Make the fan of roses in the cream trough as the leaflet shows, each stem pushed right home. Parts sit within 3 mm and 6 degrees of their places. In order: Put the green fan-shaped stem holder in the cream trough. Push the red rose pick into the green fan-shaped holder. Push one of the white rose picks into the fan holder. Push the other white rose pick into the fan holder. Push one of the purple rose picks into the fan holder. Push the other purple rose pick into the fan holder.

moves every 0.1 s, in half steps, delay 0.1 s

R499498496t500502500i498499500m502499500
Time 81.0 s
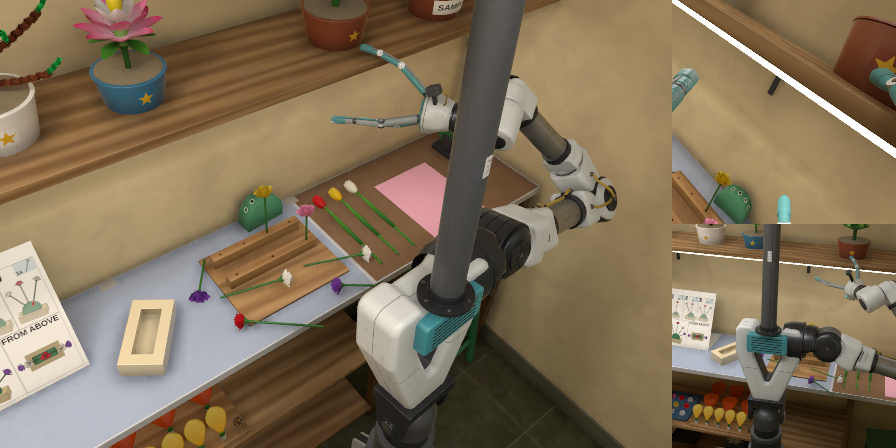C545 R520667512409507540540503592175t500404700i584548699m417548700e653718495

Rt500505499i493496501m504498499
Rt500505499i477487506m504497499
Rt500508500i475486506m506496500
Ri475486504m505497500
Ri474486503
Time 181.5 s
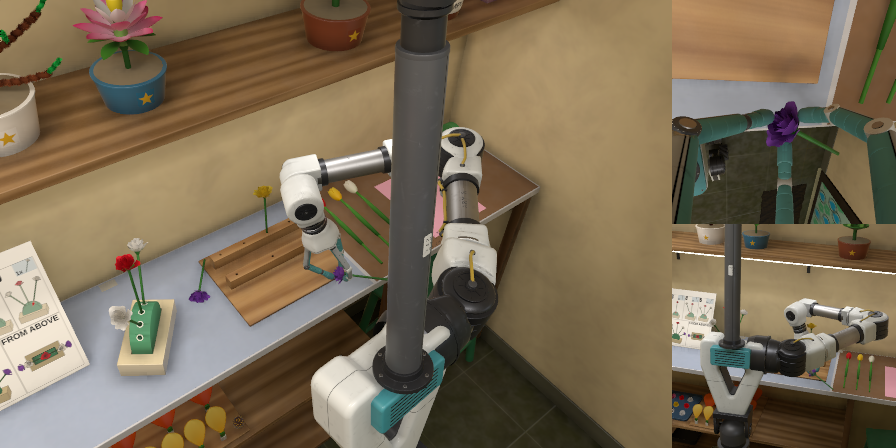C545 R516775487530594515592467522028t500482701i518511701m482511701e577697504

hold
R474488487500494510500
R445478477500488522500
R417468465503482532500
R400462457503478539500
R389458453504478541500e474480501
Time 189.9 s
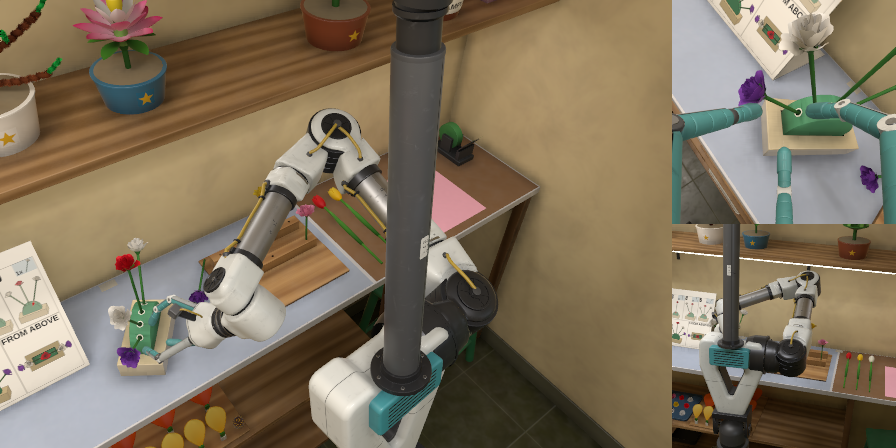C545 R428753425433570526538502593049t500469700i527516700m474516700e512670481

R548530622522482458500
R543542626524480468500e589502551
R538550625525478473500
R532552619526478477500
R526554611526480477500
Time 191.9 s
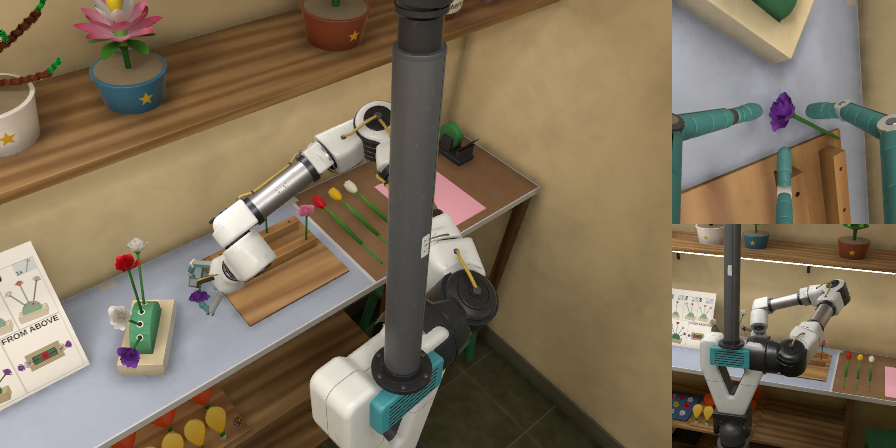C545 R437779472455582536506462592049t500469700i527516700m474516700e531678495

R480532514
R482530510
R487526509
R490518507
hold
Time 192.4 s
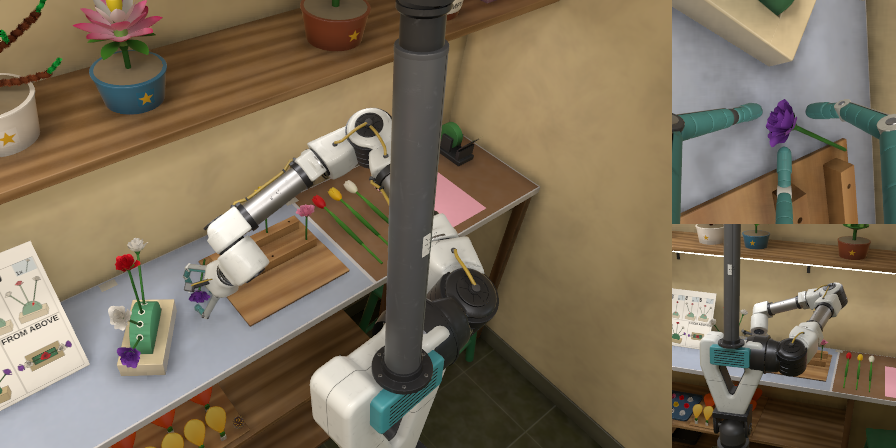C545 R434785475455582536506462592049t500469700i527516700m474516700e529682495

R497502499
hold
hold
hold
Rt500502500i498498500m503498500
Rt500502501i498499501m502499501
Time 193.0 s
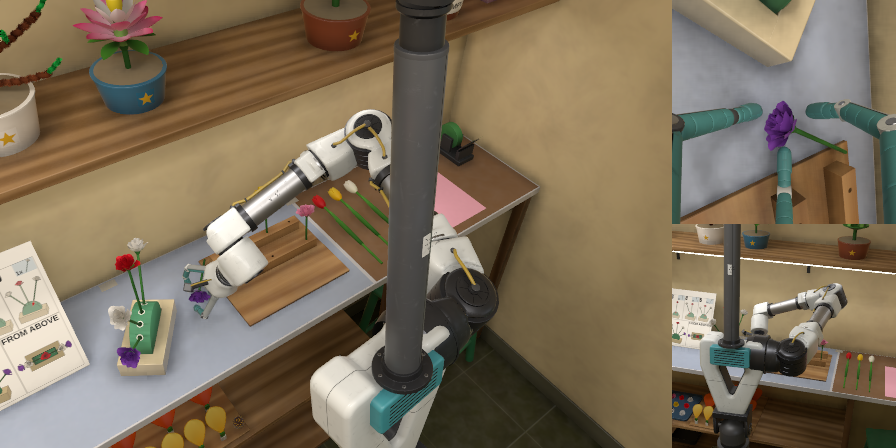C545 R433785475455581536506462592048t500470700i526515700m475515700e528683495

Rm502499501
Rt500502501i498499501m502498501
Rt500503500i497498500m503498500
Rt500504500i497498500m504498500
Rt500504500i497498500m504498499
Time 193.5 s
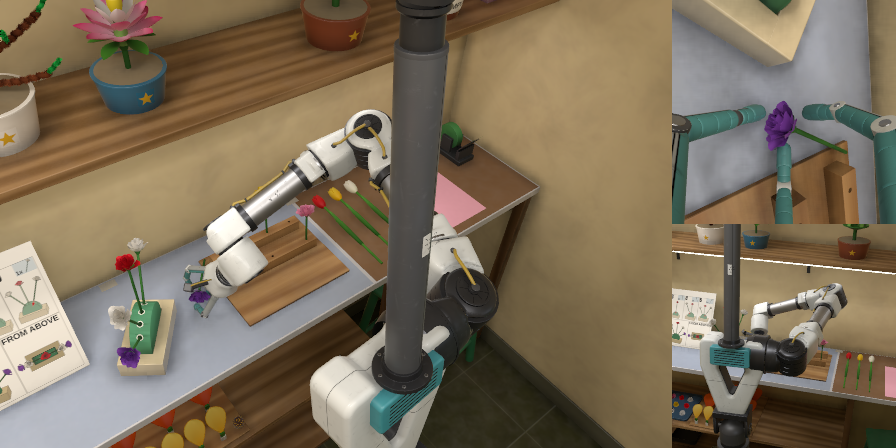C545 R433785475455581536506462592040t500473701i523513701m478513701e528683495

Rt500504500i497498500m504498499
Rt500504500i497498500m504498500
Rt500504500i497498500m503498500
Rt500504499i496498499m503498499
Rt500505499i496498499m504497499
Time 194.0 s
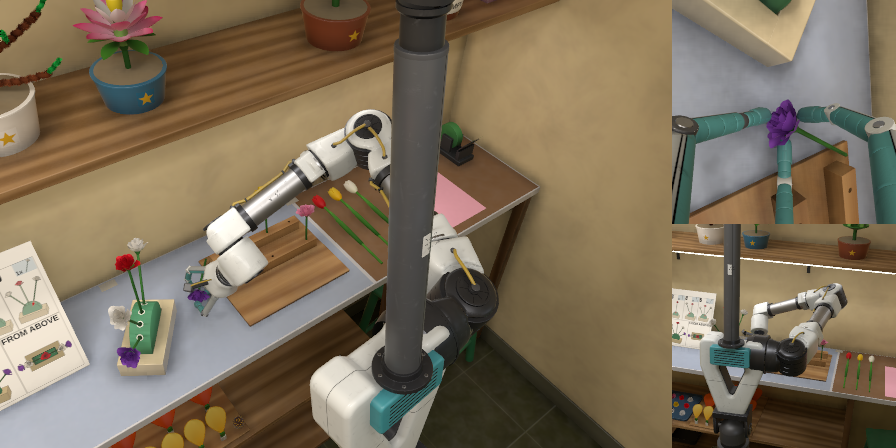C545 R433785475455581536506462592029t500479701i519511701m483510701e528683495

Rt500505499i496497499m504496499
Rt500505499
Rt500505499m504495499
hold
R501488497
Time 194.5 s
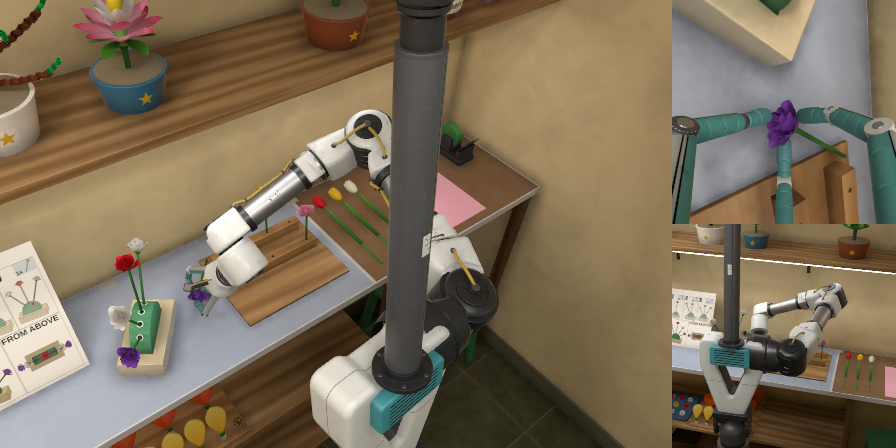C545 R433785475455581536506462592027t500480701i518511701m483510701e528683495

R501472497
R501458497
R501452497
R499454496
R498460497
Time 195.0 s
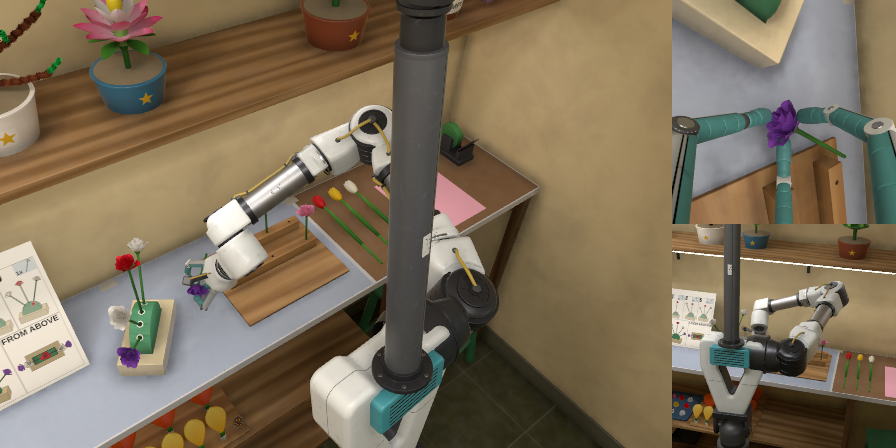C545 R433779475455581536506462592027t500480701i518511701m483509701e530680495

R499470496
hold
R501492497
hold
hold
R490482510486512505500
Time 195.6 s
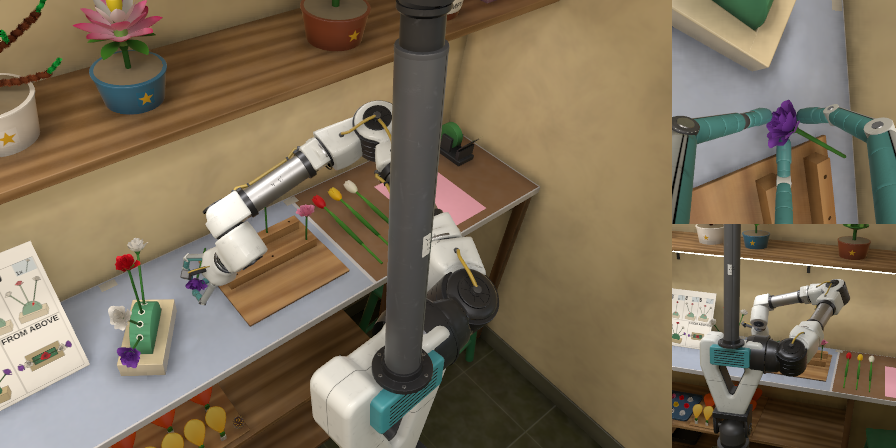C545 R433775475455581536506462592027t500480701i518511701m483509701e532677495

R478466520472526509500
R467448533457540515500
R459440538448548516500
R458436541443554520500e537522518
R458438541440556519500
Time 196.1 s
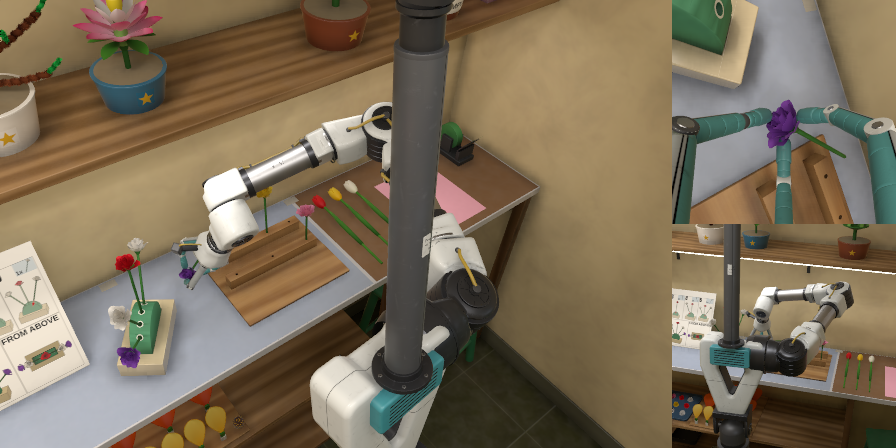C545 R429768479456585528526483595027t500480701i517511701m483509701e536679497

R460440540440556519500
R462444536439556518500
R465450534441556517500
R467456530439556518500
R469460526439556518500
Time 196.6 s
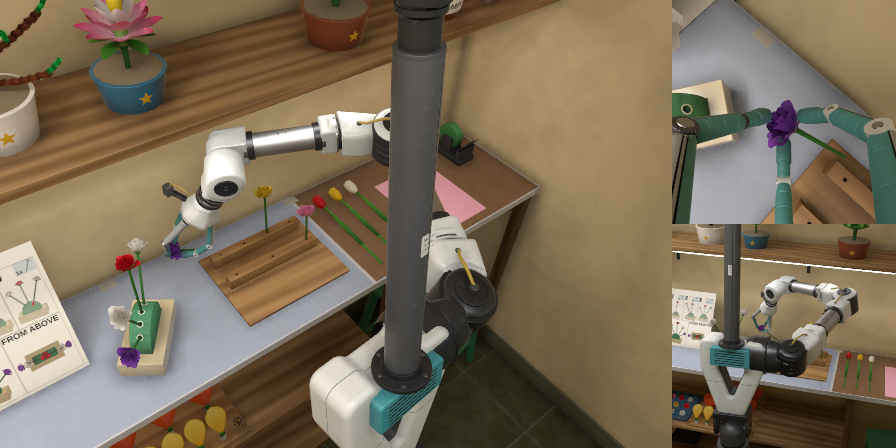C545 R420757487452587509562526574027t500480701i517511701m483509701e541685500

R473464524438556516500
R476468522438554516500
R478472518440554515500
R480476514441556517500
R482480510439556518500
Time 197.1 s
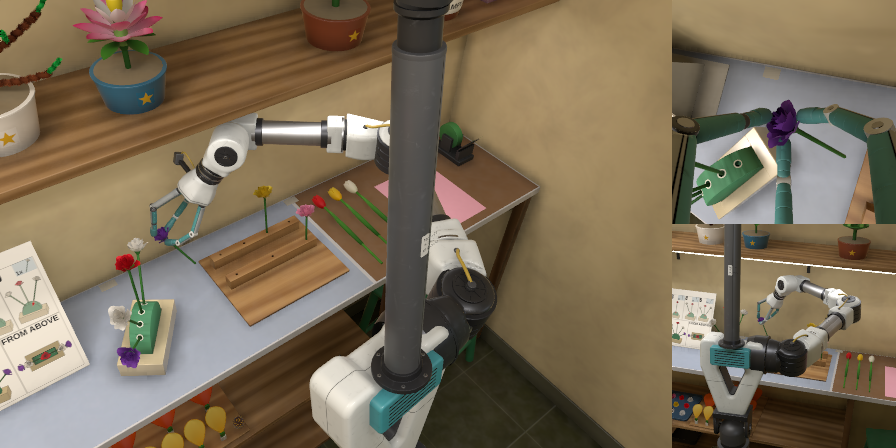C545 R413749491441580491578559520027t500480701i517511701m483509701e546694503

R485486503439556518500e531536510
R488490501439554518500e536534509
R491492497442550518500
R493496493444546517500
R495502486450540515500
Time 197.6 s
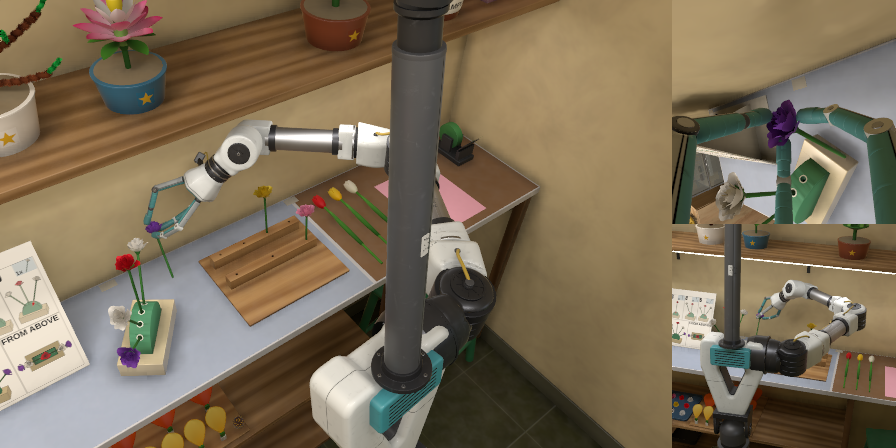C545 R410746492428568485569565468027t500480701i517511701m483509701e551699504

R496506483453532513500
R497510475462524512500
R499514474471518508500
R500510478482512505500
hold
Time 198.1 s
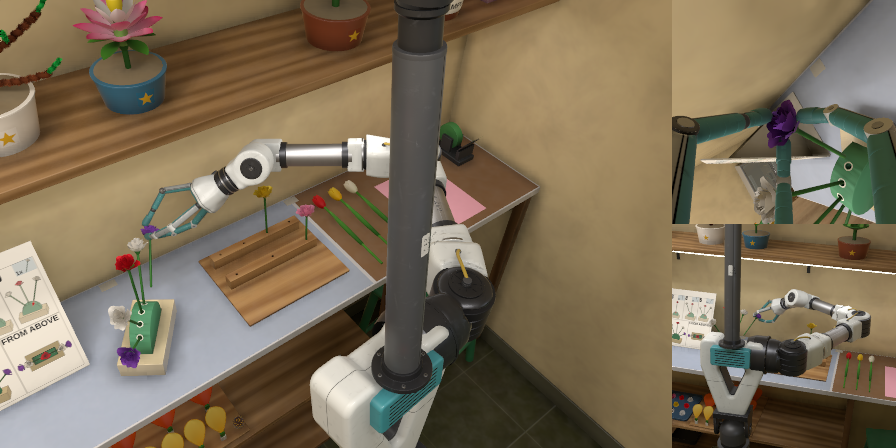C545 R408747489419556483552555434027t500480701i517511701m483509701e556705505

hold
hold
hold
hold
R502502489
R503506483
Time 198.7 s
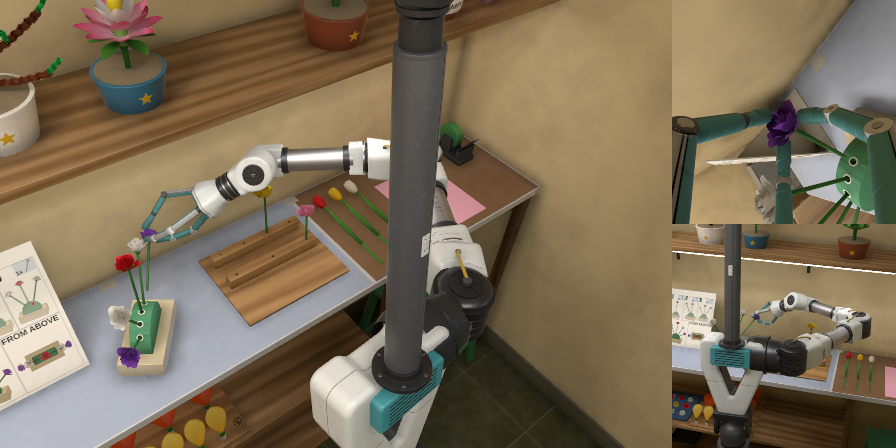C545 R408748487418554483549553431027t500480701i517511701m483509701e557706505

R504508478502500499500
R504508478
R501510477
R501512477
R501512480
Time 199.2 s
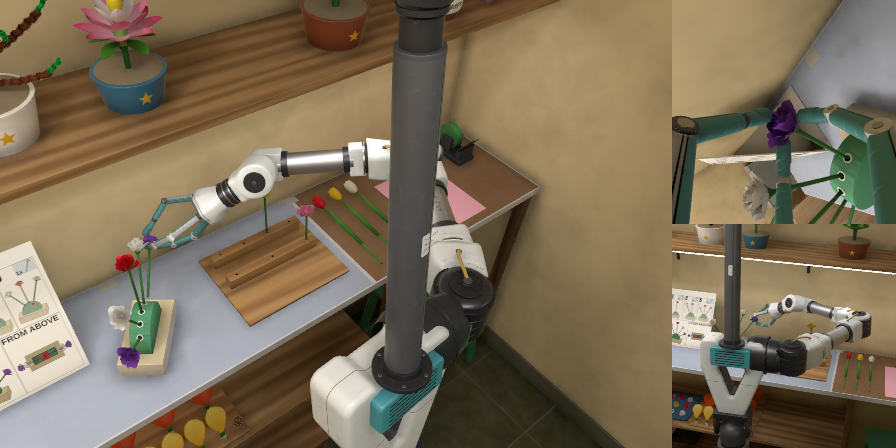C545 R409750484418554483549553431027t500480701i517511701m483509701e557705505

R501510480
hold
hold
hold
hold
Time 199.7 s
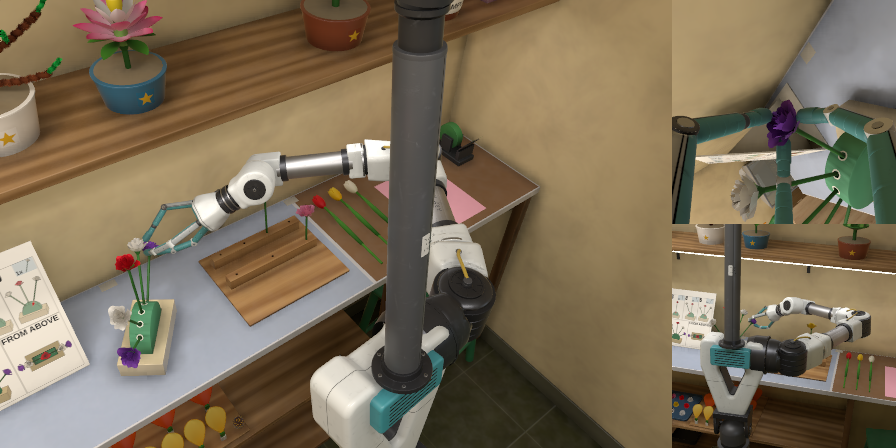C545 R409752482418554483549553431027t500480701i517511701m483509701e557705505

hold
hold
R500500493
R500502490
R501504487
R501506484
